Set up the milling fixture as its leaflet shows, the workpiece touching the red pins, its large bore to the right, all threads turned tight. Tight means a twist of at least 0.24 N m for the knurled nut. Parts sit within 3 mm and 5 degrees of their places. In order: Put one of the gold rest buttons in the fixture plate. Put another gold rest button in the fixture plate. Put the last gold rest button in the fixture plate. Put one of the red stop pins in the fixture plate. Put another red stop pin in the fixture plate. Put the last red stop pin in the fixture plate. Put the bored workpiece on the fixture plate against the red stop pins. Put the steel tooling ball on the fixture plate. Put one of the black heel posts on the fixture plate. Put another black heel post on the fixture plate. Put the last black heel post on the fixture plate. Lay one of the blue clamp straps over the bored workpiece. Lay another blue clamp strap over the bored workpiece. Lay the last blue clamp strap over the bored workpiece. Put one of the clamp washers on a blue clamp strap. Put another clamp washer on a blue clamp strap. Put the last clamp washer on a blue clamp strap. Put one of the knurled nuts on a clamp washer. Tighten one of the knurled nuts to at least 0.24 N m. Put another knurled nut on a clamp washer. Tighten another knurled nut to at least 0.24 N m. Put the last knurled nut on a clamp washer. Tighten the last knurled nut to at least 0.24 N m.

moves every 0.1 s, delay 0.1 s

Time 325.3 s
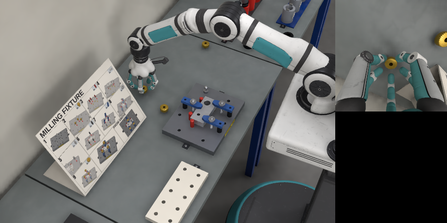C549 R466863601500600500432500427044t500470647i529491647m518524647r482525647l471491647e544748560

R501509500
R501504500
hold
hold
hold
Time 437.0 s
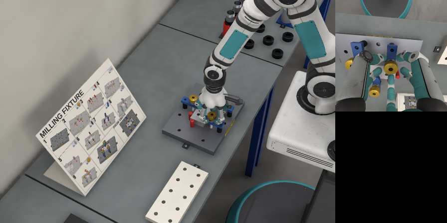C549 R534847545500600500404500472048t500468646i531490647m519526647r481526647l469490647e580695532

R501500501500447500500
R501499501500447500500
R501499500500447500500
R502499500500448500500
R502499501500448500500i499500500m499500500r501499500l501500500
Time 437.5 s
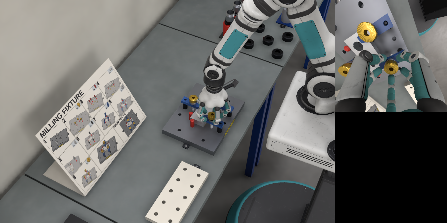C549 R534847545500600500471500404048t500468646i531490647m519526647r481526647l469490647e580695532

R501499501500447501500t500504500i496501500m497497500r503496500l505501500
R501499500500447501500t500507500i493502500m495494500r505494500l508503500
R502499500500448500500t500510500i490503500m494491500r506492500l510503500
R501499501500448500500t500505500i495502500m497496500r503495500l506502500
R501500501500459500500t500505500i495502500m497495500r503495500l505502500
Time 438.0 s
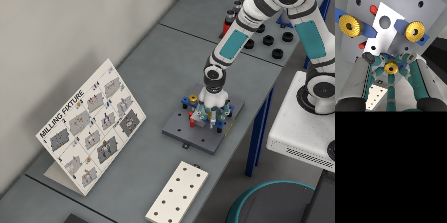C549 R534847545500600500564500423036t500475646i525492647m515521647r485521647l476492647e580695532

R502500500500480500500t500503498i494502497m496495497r504495497l506502497
Rt500510494i485504491m491487491r510487491l516506491
Rt500515491i477507486m486481486r514481486l523508485
Rt500514492i479506488m488483488r512484488l520508487
R501498501500512500500t500517491i475508485m486479485r515480485l524510484
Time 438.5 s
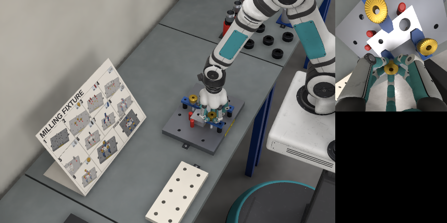C549 R534848545500600500587500451027t500478645i522493646m513518646r487517646l480492646e579695532

R501498501500533500500t500519490i473509483m484478483r516478483l526511482
R501498501500547500500t500519489i473509482m484477482r516477482l527511481
R501498500500552501500l527510481
R502498500500553501500t500518490i474509483m484478483r515478483l526510482
R502498500500553500500
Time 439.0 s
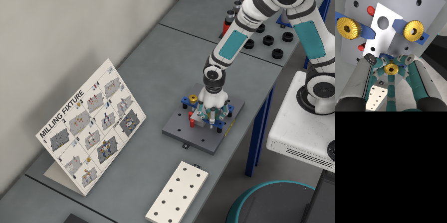C549 R534848545500600500543500410027t500479645i521493646m513517646r488517646l480493646e579695532

R502498500500553500500
R502498500500553500500
R502498500500553500500
R501498500499552500500t500517490i475509484m485478484r514478484
R501498500499552500500
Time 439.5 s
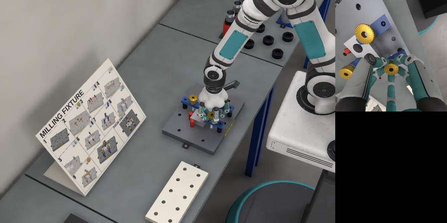C549 R534848545500600500448500415027t500479645i521493646m512518646r488517646l480493646e579695532

R501498500500553500500
R501498500500553500500
R501498500500553500500
R501498500500553500500
R501498500500553500500
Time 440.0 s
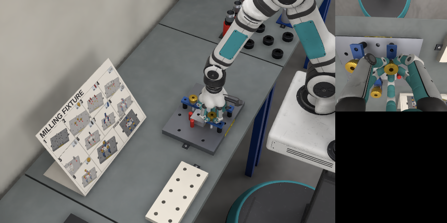C549 R534848545500600500400500496027t500479645i521493646m513518646r487517646l480493646e579695532

R501498500500553501500
R501498500500553501500
R501498500500553500500
R501498500500553500500
R501498500500552500500i475510483m485478483r514477483
